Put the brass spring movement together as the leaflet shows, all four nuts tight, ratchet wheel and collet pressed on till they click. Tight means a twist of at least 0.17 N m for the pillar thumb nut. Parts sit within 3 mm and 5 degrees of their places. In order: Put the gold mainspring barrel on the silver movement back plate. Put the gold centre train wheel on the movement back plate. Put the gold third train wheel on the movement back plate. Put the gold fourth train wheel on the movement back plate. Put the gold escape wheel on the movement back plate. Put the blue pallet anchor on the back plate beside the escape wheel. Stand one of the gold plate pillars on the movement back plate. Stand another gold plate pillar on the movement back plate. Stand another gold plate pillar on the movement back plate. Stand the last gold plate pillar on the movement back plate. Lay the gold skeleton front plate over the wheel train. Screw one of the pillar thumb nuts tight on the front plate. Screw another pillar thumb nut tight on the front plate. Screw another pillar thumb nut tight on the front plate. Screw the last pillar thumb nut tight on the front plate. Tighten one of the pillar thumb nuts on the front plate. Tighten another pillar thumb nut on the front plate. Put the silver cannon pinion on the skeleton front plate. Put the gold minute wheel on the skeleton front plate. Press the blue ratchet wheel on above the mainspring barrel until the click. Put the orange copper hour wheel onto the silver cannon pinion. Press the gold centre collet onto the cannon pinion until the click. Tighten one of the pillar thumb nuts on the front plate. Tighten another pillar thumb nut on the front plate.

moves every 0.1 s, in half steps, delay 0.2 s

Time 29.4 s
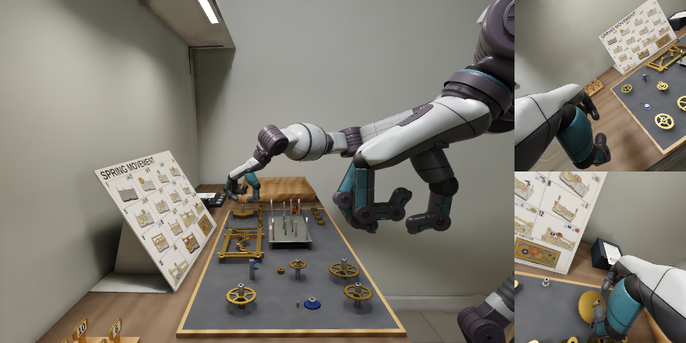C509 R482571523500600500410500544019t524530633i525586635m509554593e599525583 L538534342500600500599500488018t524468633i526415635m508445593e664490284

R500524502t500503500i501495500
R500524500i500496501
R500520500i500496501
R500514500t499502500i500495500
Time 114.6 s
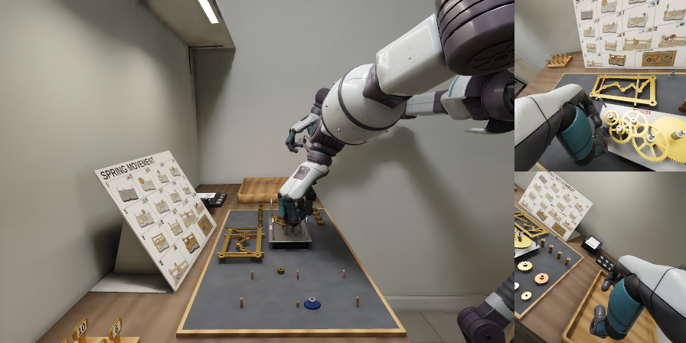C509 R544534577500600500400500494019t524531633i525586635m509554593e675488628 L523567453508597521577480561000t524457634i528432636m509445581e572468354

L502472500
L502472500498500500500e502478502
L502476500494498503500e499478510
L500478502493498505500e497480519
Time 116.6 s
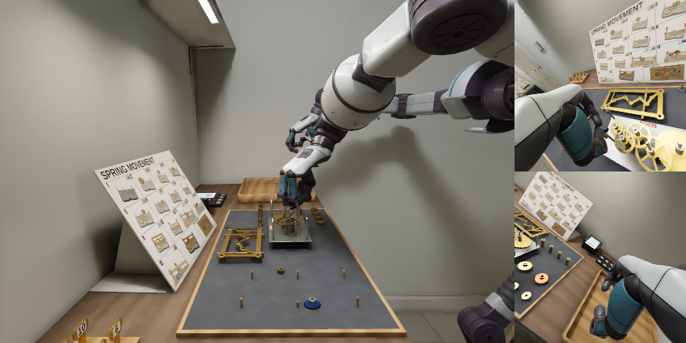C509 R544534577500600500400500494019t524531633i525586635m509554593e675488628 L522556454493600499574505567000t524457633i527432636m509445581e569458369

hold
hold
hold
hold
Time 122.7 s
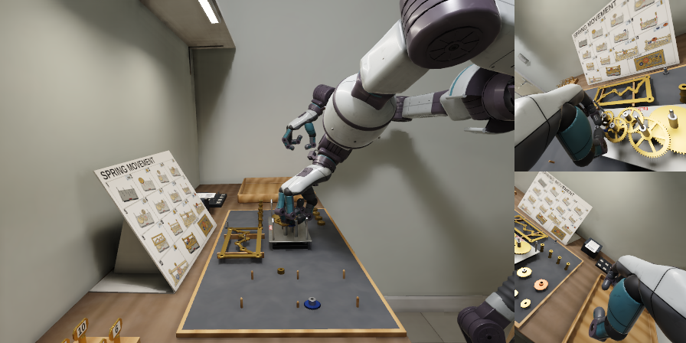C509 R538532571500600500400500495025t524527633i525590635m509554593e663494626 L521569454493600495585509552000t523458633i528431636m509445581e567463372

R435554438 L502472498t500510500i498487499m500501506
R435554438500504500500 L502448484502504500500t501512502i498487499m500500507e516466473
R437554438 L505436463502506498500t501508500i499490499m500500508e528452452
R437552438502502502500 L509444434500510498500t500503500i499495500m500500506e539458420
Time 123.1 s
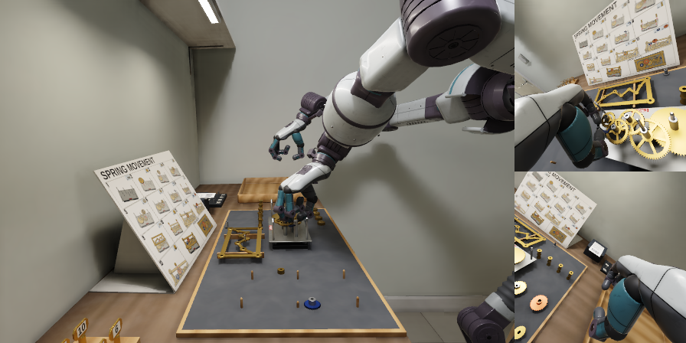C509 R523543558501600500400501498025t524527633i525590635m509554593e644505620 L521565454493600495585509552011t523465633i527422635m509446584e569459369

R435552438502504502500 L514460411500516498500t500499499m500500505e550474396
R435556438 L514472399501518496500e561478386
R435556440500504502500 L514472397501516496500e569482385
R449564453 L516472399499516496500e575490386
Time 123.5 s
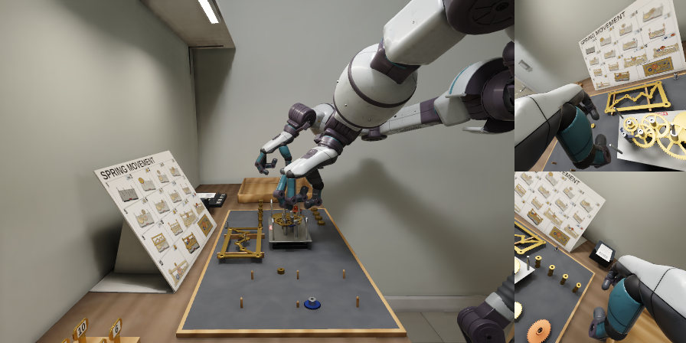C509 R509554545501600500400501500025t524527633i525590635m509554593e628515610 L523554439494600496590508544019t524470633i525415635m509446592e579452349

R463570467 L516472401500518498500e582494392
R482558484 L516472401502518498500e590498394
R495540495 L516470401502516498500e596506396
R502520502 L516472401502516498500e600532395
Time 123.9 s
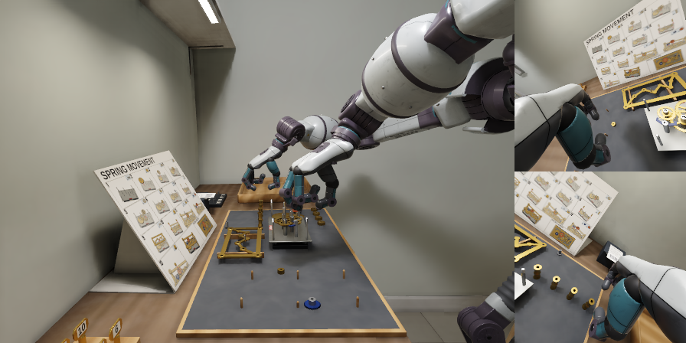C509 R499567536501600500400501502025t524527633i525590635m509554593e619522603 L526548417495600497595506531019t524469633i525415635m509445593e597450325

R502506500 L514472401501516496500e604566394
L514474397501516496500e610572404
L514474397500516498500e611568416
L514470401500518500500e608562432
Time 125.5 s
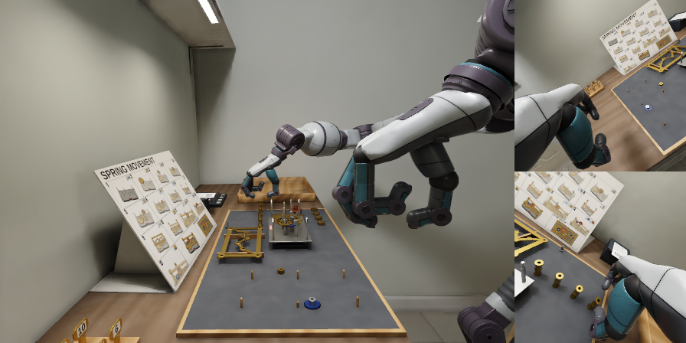C509 R499571535500600500400500502025t524527633i525590635m509554593e620523603 L538534342500600500599500489019t524469633i525415635m509445593e665484284

hold
R498504500t500502500i500498500
R498510502t500505500i500495500
R498520502
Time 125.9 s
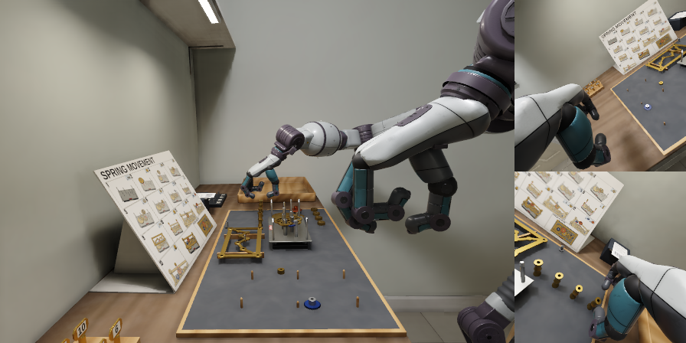C509 R499571536500600500400500502025t524527633i525590635m509554593e620523603 L537534342500600500599500489019t524469633i525415635m509445593e664484284

R500524500i500495500
R502524500t500502500i501495500
R500520500i501495500
R500516500t500502500i501495500
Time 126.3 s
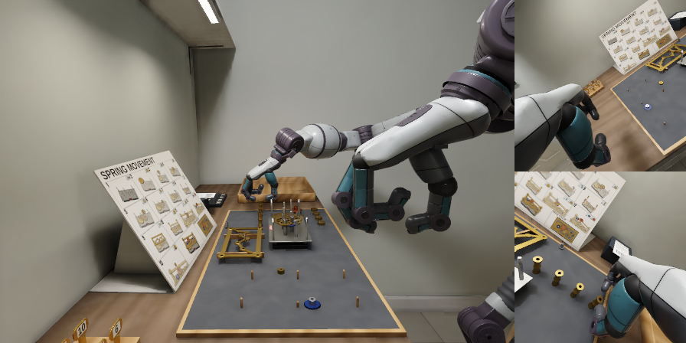C509 R499575536500600500400500502018t524531633i525585635m509554593e620524602 L537534342500600500599500489019t524469633i525415635m509445593e664484284

R500510500t500503500i500495500
R500504500t500504500i500495500
Rt500504500i500495500
Ri501495500
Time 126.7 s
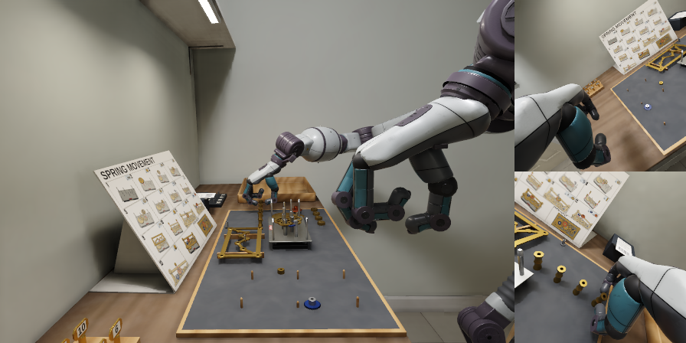C509 R499578536500600500400500502011t524534634i526577635m509554593e621526602 L537534342500600500599500489019t524469633i525415635m509445593e664484284

Rt500503500i501495500
Rt500503500i501495500
Rt500504500i500498500
Rt500502499i500498499m500500499
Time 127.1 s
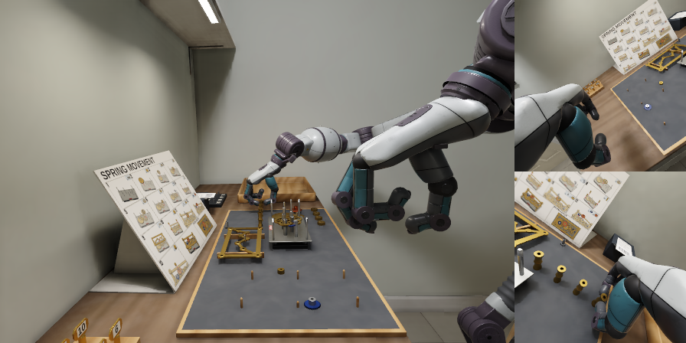C509 R499578536500600500400500502005t524538634i527572635m509554593e621526602 L537534342500600500599500489019t524469633i525415635m509445593e664484284

Rt501505497i501495497m500500496
Rt501507496i502492496
R500498500m500500496
R500490500t500508497i501491496m500500496
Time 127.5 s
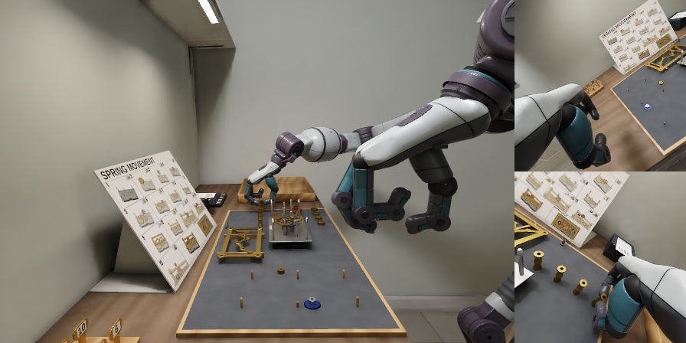C509 R499578536500600500400500502003t524540633i527571635m509554590e621526602 L537534342500600500599500489019t524469633i525415635m509445593e664484284

R502476500m500500496
R505456495m500500496
R510444486500498500500m500500496
R526442466500492500500t501505498i501494497m500500496
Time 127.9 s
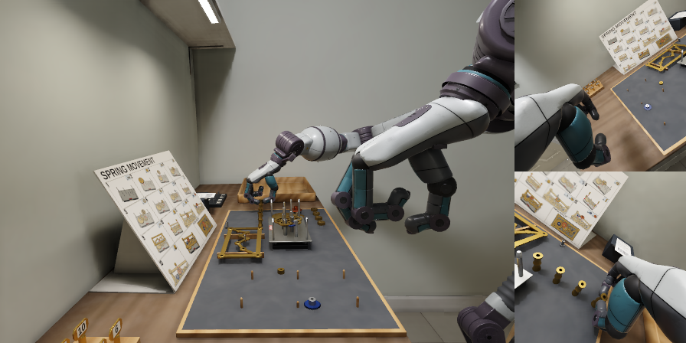C509 R499575536500600500400500502001t524541633i527570635m509555586e620524603 L537534342500600500599500489019t524469633i525415635m509445593e664484284

R541444448500486500500m500500496
R551450434500482500500
R557458429500480500500t500506498i501493496m500501498
R557460429500480498500t500507498i501492496m500501498
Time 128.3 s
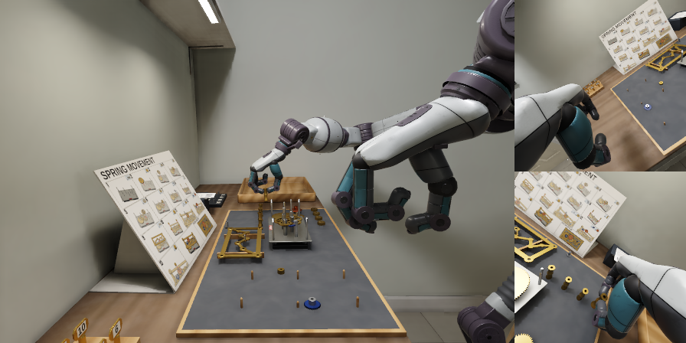C509 R505562527499600500400499495002t525540633i527570636m509555581e620520604 L537534342500600500599500489019t524469633i525415635m509445593e664484284

R557460429500480498500t501508497i502491495
R556460427500480498500
R554464428500482498500
R551482434500482498500
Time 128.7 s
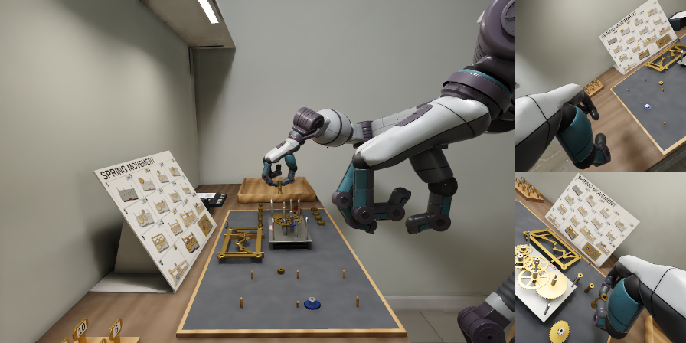C509 R518554512499600500402499480002t524541633i527570635m509556578e619519604 L537534342500600500599500489019t524469633i525415635m509445593e664484284

R543502446500484498500
R526520468
R509524489
R500518500
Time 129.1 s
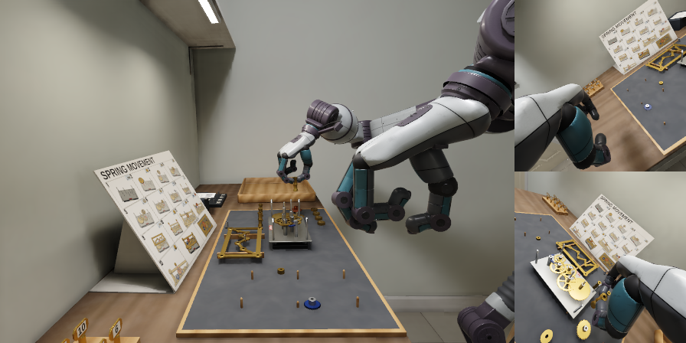C509 R528551499499600501405499468002t525541633i528570636m509556578e617520602 L537534342500600500599500489019t524469633i525415635m509445593e664484284

hold
R500500500
hold
hold
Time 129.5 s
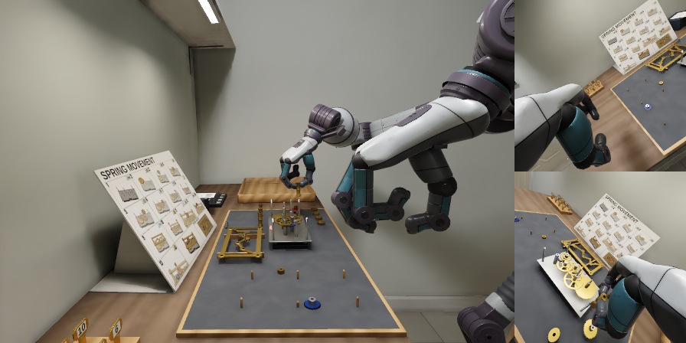C509 R528554499500600500405500468002t525541633i528570636m509556578e617521602 L537534342500600500599500489019t524469633i525415635m509445593e664484284

R500500500
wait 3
R501504496499498504500
R503506492499498508500
R505506493499500508500
R503502495499500506500
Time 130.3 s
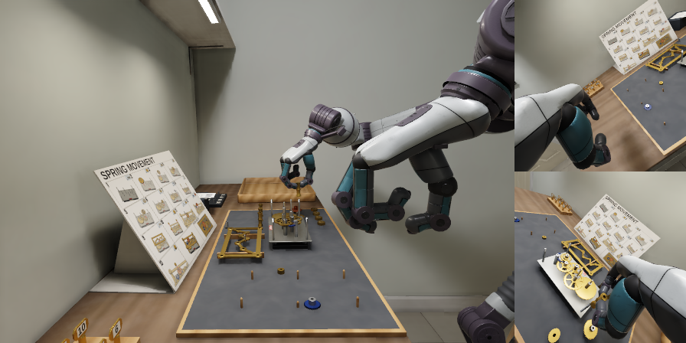C509 R528554498499600500405499468002t525541633i528570636m509556578e618521602 L537534342500600500599500489019t524469633i525415635m509445593e664484284

R502504498
R500506498500502502500
R500508500500510500500
R500508500500520500500
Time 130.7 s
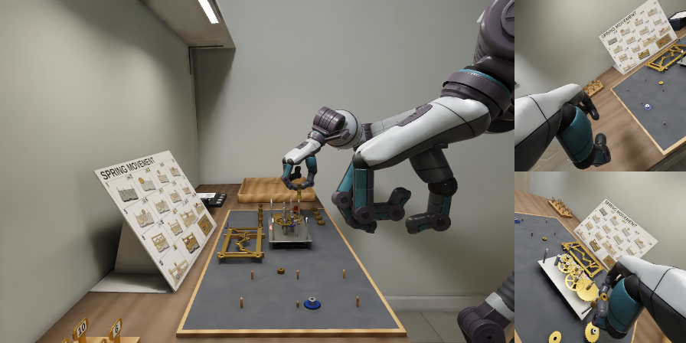C509 R529556497494600500406494468002t525541633i528570636m509556578e619522602 L537534342500600500599500489019t524469633i525415635m509445593e664484284

R502508500500526500500
R502508500500526500500
R500504498500524500500
R500502498502518500500
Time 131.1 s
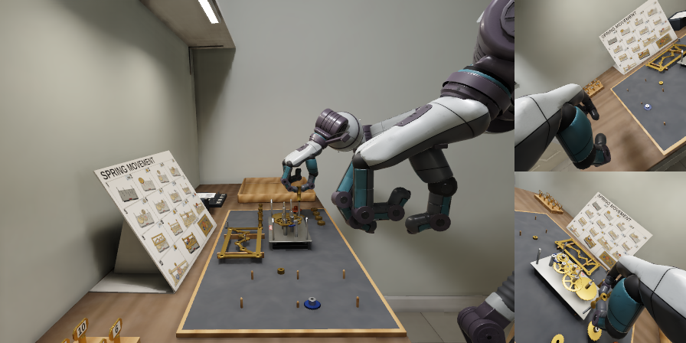C509 R529557497494600500402494482002t525541633i528570636m509556578e617525600 L537534342500600500599500489019t524469633i525415635m509445593e664484284

R500502500502510500500
hold
Rt500507498
hold
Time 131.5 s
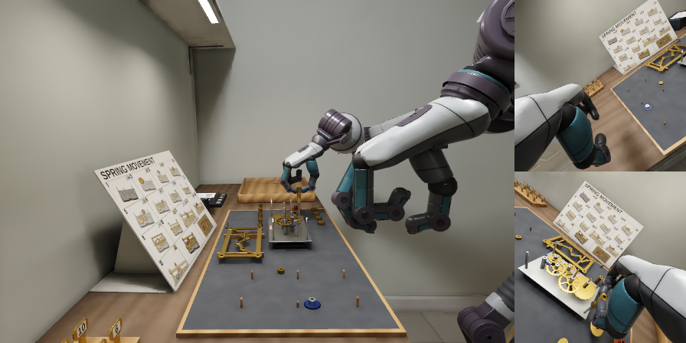C509 R529558497494600501400494494002t525541633i528570636m509556578e616526598 L537534342500600500599500489019t524469633i525415635m509445593e664484284

hold
R500510500
R500522500t501506498i501492495
R500532500t501503499i501494496
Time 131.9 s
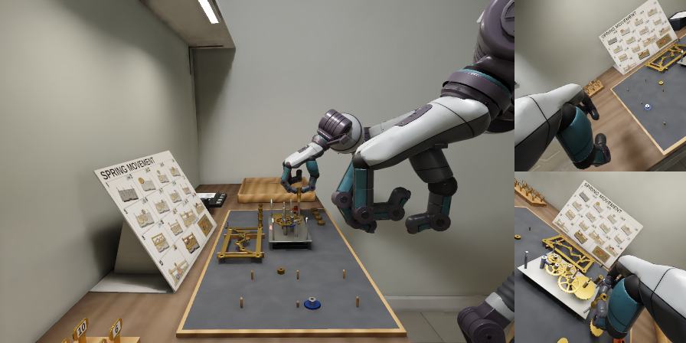C509 R529558497494600501400494493002t524541633i528570636m509556578e616527598 L537534342500600500599500489019t524469633i525415635m509445593e664484284

R500538500t501502500i501495497
R500542500m500500501
R500540500t500503499
R502532498
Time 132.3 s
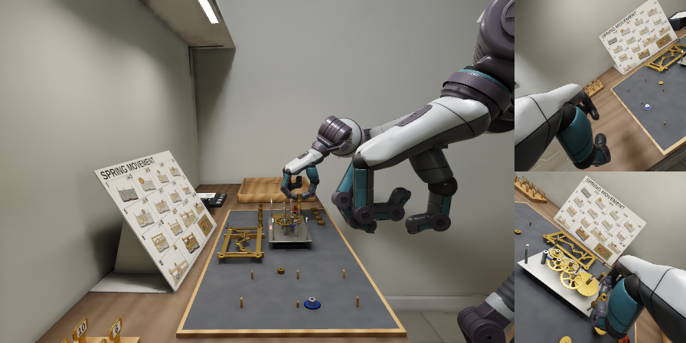C509 R529566497495600501400495493003t525540634i527570635m509556578e617530598 L537534342500600500599500489019t524469633i525415635m509445593e664484284

R502520500
Rt501504499
R500502500t501505499i501495497
Ri501494497
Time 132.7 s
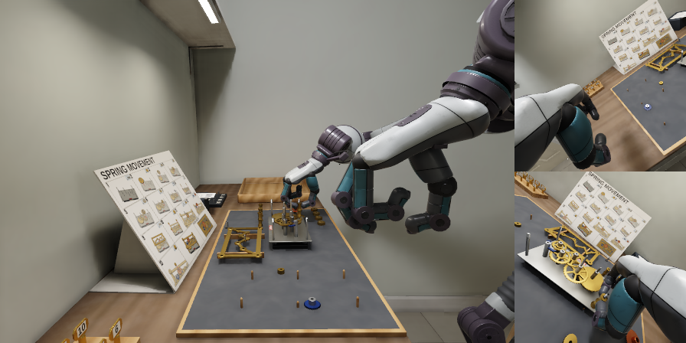C509 R529571497494600501400495493003t524540633i527570635m509556579e618531598 L537534342500600500599500489019t524469633i525415635m509445593e664484284

Rt500505498
Rm500500499
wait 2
R502502500500502500500t500502499i500497498
R500502500500504500500t500500501i500499500m500500501
Rt500499500i500501500
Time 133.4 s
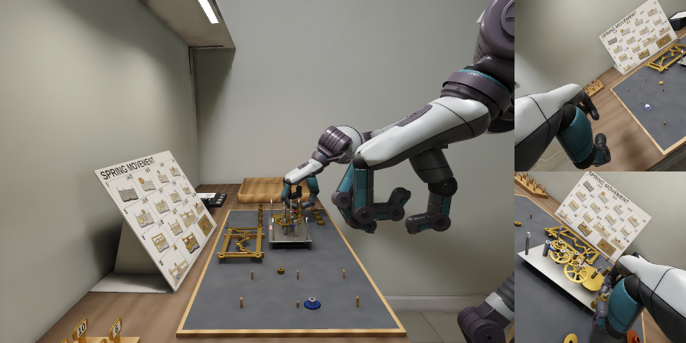C509 R529571497494600501400494494002t524540633i527570635m509556578e619532598 L537534342500600500599500489019t524469633i525415635m509445593e664484284

hold
Rt500499500i500501500
R500498500t500499500i500501500
R500486500t501494500i500506499
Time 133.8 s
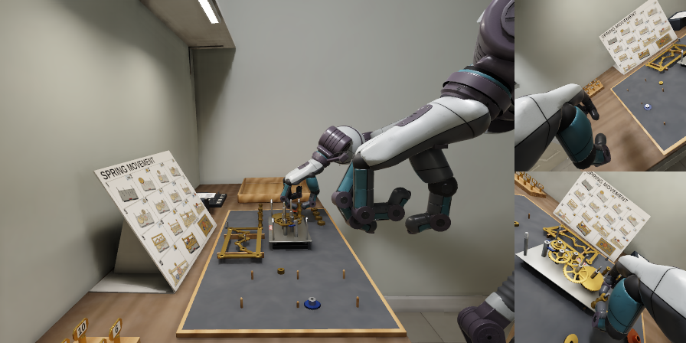C509 R529572497494600501400494495005t524538634i527571635m509556579e618532598 L537534342500600500599500489019t524469633i525415635m509445593e664484284

R500470500t501491501i499513499m500499506
R498446500t500490501i498514500m500500507
R491430505t500490501i498512501m500500507
R467444527500502498500t500495499m500500507
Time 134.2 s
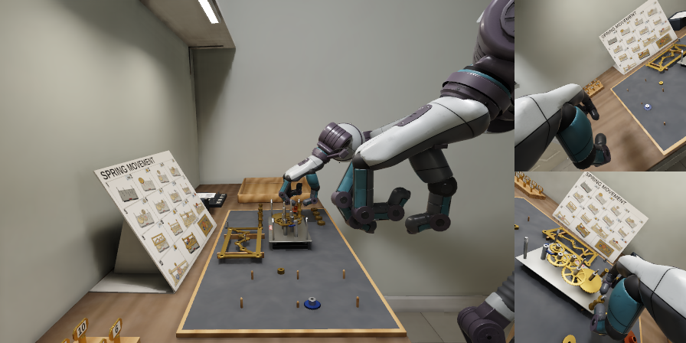C509 R529565497494600501400494495018t525530634i526583635m509555584e617529598 L537534342500600500599500489019t524469633i525415635m509445593e664484284

R440472551499504496500t500499499m500499506
R424500563499506496500t500502499m500499505
R419512568497506496500
R421518568497504496500
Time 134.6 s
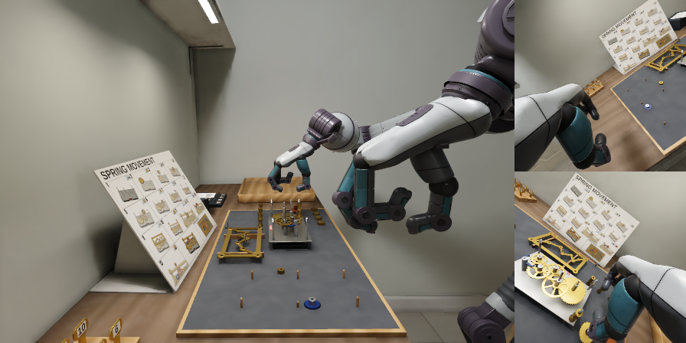C509 R520558504496600501400496497025t524526634i525589635m509554591e615525599 L537534342500600500599500489019t524469633i525415635m509445593e664484284

R422520565500504498500
R433536556500504498500
R449550541500504498500
R473550522
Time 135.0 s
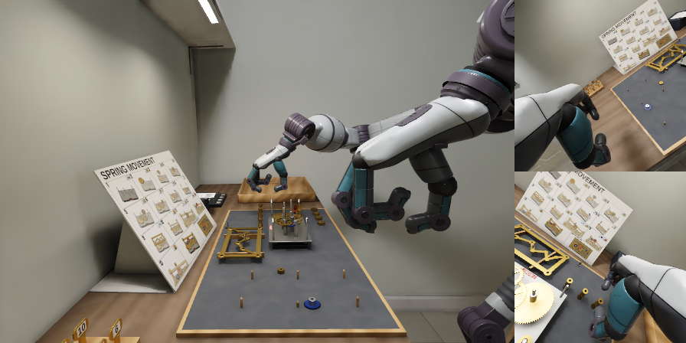C509 R502563520500600500400500501024t524527633i525589635m509554593e614524598 L537534342500600500599500489019t524469633i525415635m509445593e664484284

R491538507
R500520502
R502506500
hold
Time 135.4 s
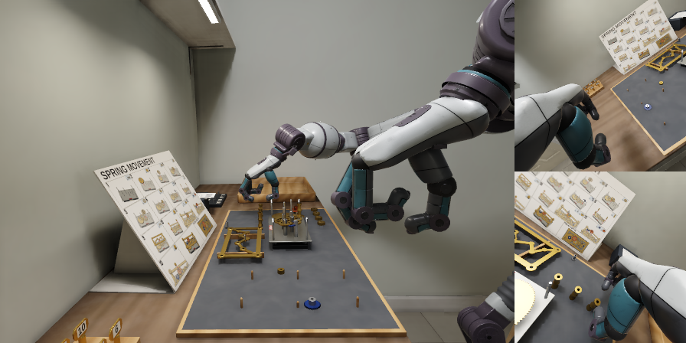C509 R498571523501600500400501502024t524527633i525589635m509554593e613526597 L537534342500600500599500489019t524469633i525415635m509445593e664484284

hold
hold
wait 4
R500506500t500504500i500496500
R500510500t500505500i501495500
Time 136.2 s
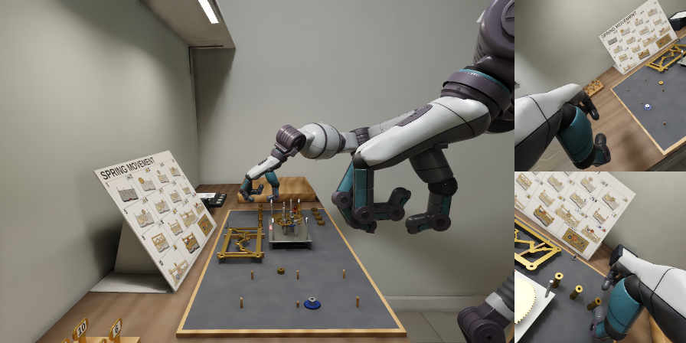C509 R498571523500600500400500502024t524527633i525589635m509554593e614526597 L537534342500600500599500489019t524469633i525415635m509445593e664484284

R500518500i501495500
R500522500t500503500i501495500
R500524500i500495500
R500520500t499502500i500495500
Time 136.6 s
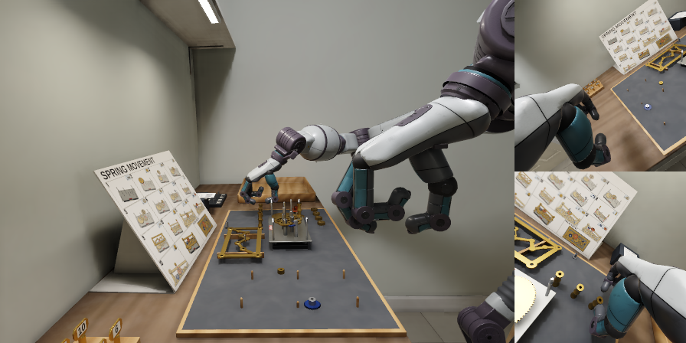C509 R498575523500600500400500502016t525532633i526583635m509554593e614528596 L537534342500600500599500489019t524469633i525415635m509445593e664484284

R500516500t499503500i500495500
R500510500t500503500i501495500
Rt500504500i501495500
Ri500495500
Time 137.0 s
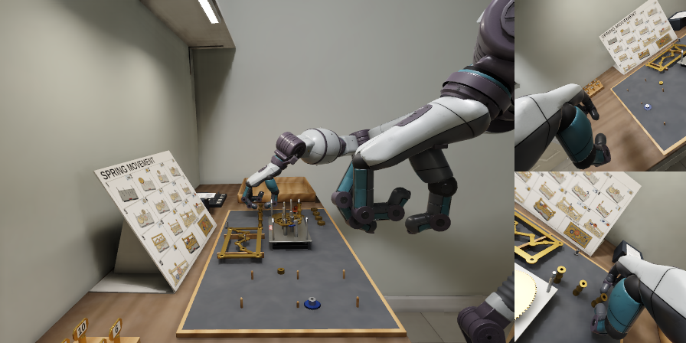C509 R498578523500600500400500502011t524535634i526578635m509554593e615529596 L537534342500600500599500489019t524469633i525415635m509445593e664484284

R500500500t500504500i500495500
Ri500495500
Rt500504500i501495500
Rt500501499i500498499
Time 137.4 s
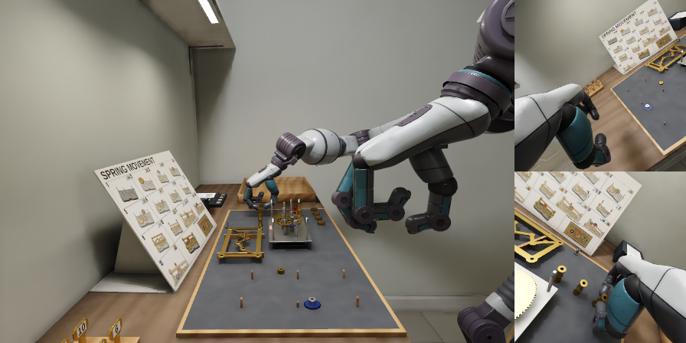C509 R498578523500600500400500502004t524539634i527571636m509554593e615529596 L537534342500600500599500489019t524469633i525415635m509445593e664484284

Rt501504497i501496497m500500497
Rt501507496i501493495m500499496
hold
R500498500t500507498i501492497m500500496
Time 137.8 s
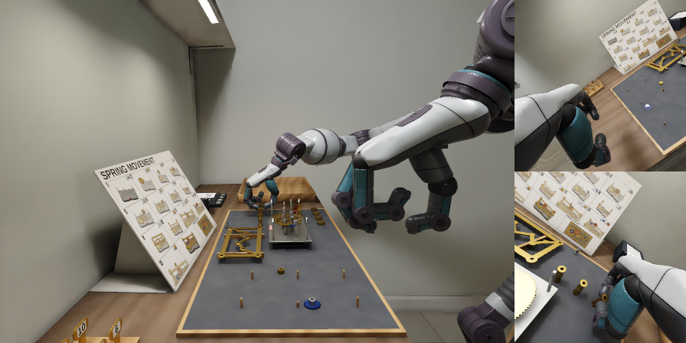C509 R498578523500600500400500502002t524539633i527571635m509554590e615529596 L537534342500600500599500489019t524469633i525415635m509445593e664484284

R502488500t501508497i502491496m500500496
R502476500t500505498i501494497m500500496
R503458495t500504499i501494497m500500496
R506446485500498500500m500500496
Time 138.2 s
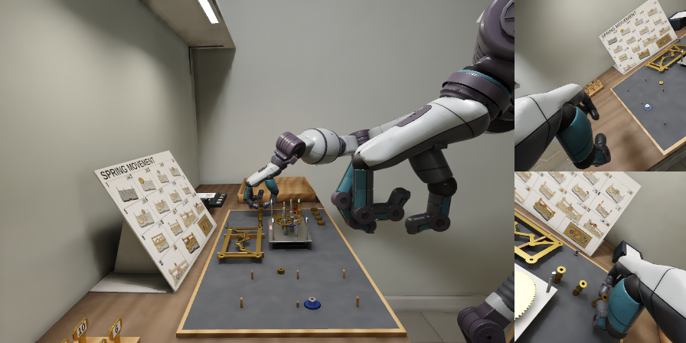C509 R498576523500600500400500502001t524540633i527571636m509553585e614528596 L537534342500600500599500489019t524469633i525415635m509445593e664484284

R511438464500492500500m500500496
R518434443500488500500m500501497
R523434432500486500500m500501498
R522436430500484500500m500502498
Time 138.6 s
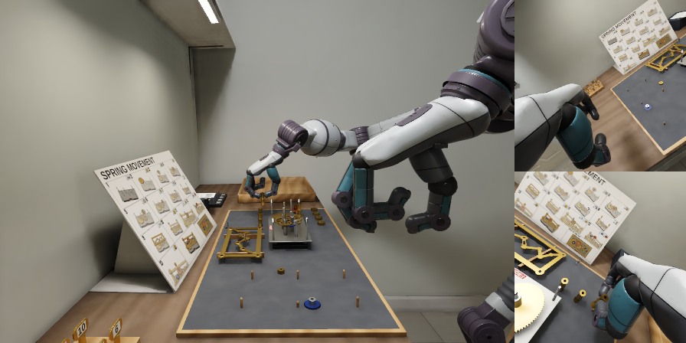C509 R501563516500600500400500497002t524540633i527570636m509554581e612524596 L537534342500600500599500489019t524469633i525415635m509445593e664484284

R523448432500484498500t501505498
R520464441500488498500i501494497
R513492462500492498500
R504514487
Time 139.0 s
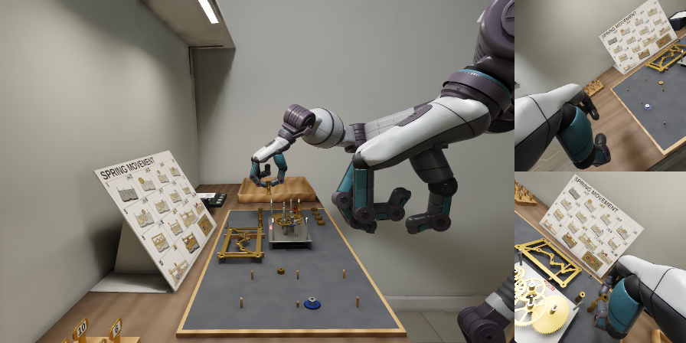C509 R506552501499600500401499486002t524540633i527570636m509556579e606522592 L537534342500600500599500489019t524469633i525415635m509445593e664484284

R500516500
hold
hold
hold
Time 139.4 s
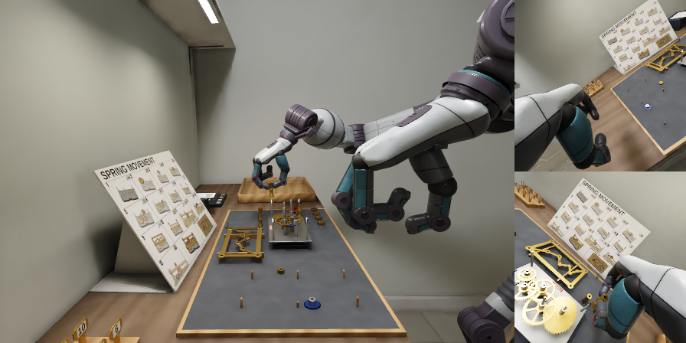C509 R506554500500600500401500485002t524540633i527570636m509556579e605522591 L537534342500600500599500489019t524469633i525415635m509445593e664484284

hold
hold
hold
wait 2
R503504494501500506500
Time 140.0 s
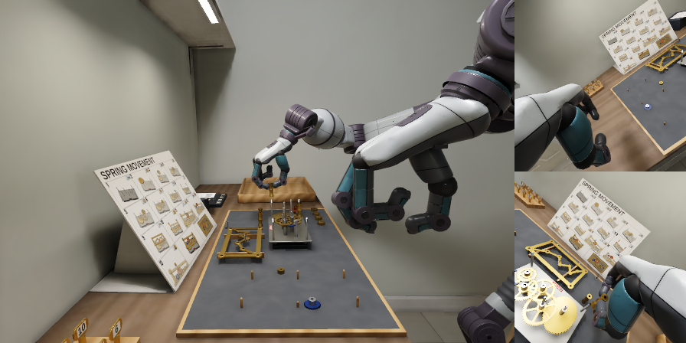C509 R506554500500600500401500485002t524540633i527570636m509556579e605522591 L537534342500600500599500489019t524469633i525415635m509445593e664484284

R505506489503500510500
R505506489503500510500
R501504492503500508500
R501506496
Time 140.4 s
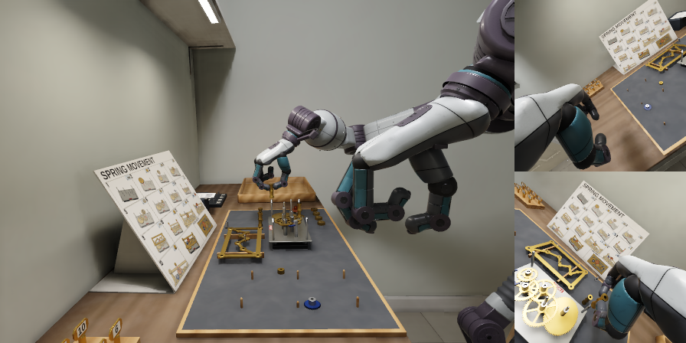C509 R507555498496600502401496485002t524540633i527570636m509556579e606523591 L537534342500600500599500489019t524469633i525415635m509445593e664484284

R500504498
R500506500500510500500
R500508500500520500500
R500508500500526500500i502493496
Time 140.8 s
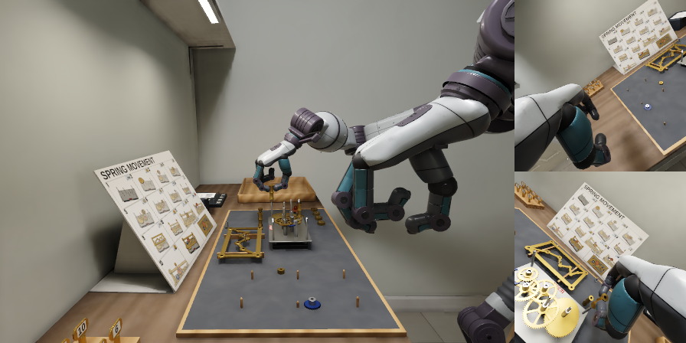C509 R507556498493600503401494488002t524540633i527570636m509556579e606525591 L537534342500600500599500489019t524469633i525415635m509445593e664484284

R500506498500526500500t501506498
R500504498500524500500i502492495
R500504500500518500500t501507498i501491495
R500502500502510500500
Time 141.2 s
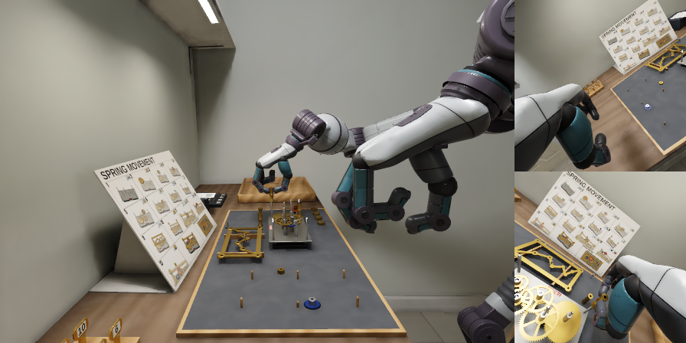C509 R507558498494600503400494506002t524540633i528570636m509556579e604527587 L537534342500600500599500489019t524469633i525415635m509445593e664484284

hold
Rt501505498i501493496
Rt501503499i501496497
hold
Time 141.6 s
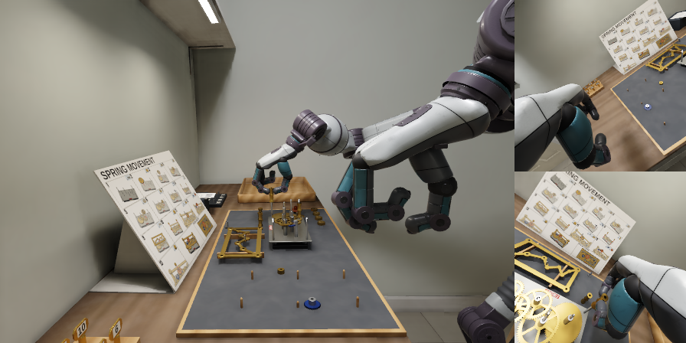C509 R507558498494600504401494511002t524540633i527570636m509556579e603527586 L537534342500600500599500489019t524469633i525415635m509445593e664484284

R500510500
R500522500m500500501
R500534500
R500538500
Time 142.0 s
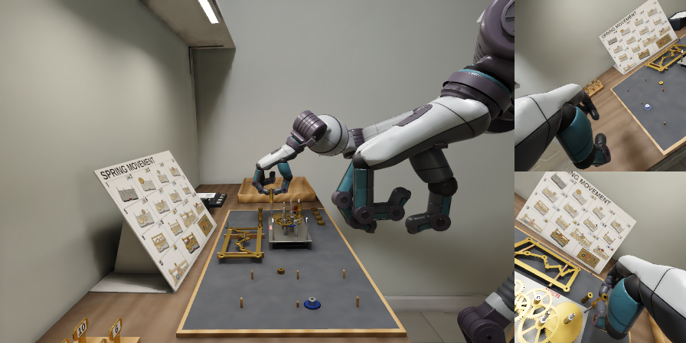C509 R507560498494600504401494511003t525540633i527570635m509556579e603528586 L537534342500600500599500489019t524469633i525415635m509445593e664484284

R502542500
R500540500
R500532500i501495497
R500520500t500504499i501494497
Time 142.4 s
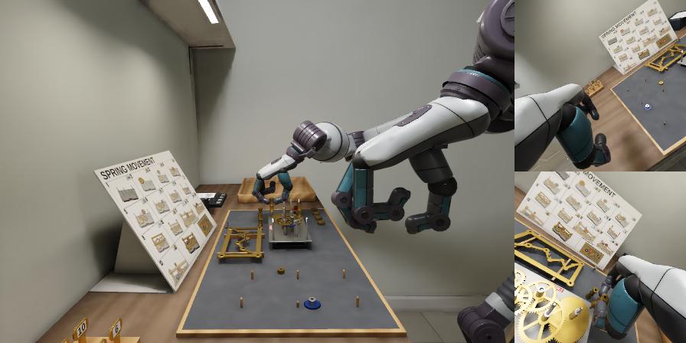C509 R507569498495600504401494511003t525540633i527570635m509556580e605531586 L537534342500600500599500489019t524469633i525415635m509445593e664484284

R500510500m500500499
Rt500503499i501495498
hold
Rm500500501
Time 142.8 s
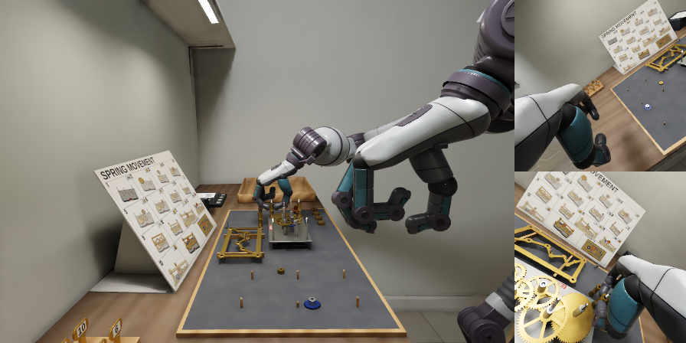C509 R507571498494600504401494511003t524540633i527570635m509556579e605532586 L537534342500600500599500489019t524469633i525415635m509445593e664484284

hold
hold
R502502500500498500500t500502500i500498499
R500502500500496500500t500501500i500499500m500500499
Rt500499500i500501500
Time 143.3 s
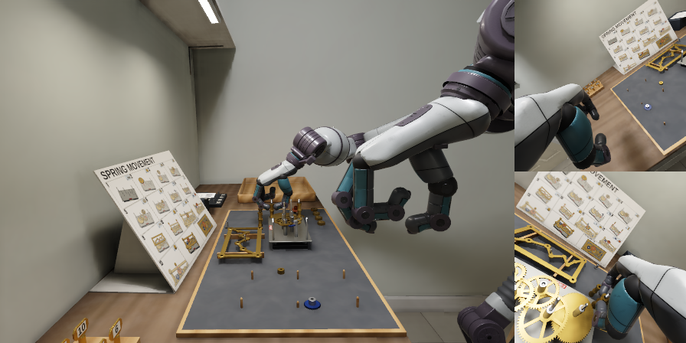C509 R507571498494600504401494510003t524540633i527570635m509556580e605532586 L537534342500600500599500489019t524469633i525415635m509445593e664484284

R500500500
Rt500498500i500501500
R500498500i500501500
R500490500t500494500i499506499m500500501
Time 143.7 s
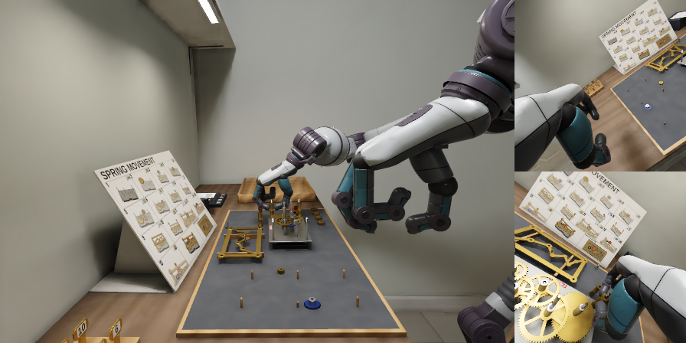C509 R507572498494600504401494509005t524538633i527571636m509556579e605532586 L537534342500600500599500489019t524469633i525415635m509445593e664484284

R500476500t500493500i498512499m500499506
R500456500t500491500i498513500m500498509
R497446505500498500500t500490502i498512500m500498509
R478468529497490496500t500494500i499507500m500500507
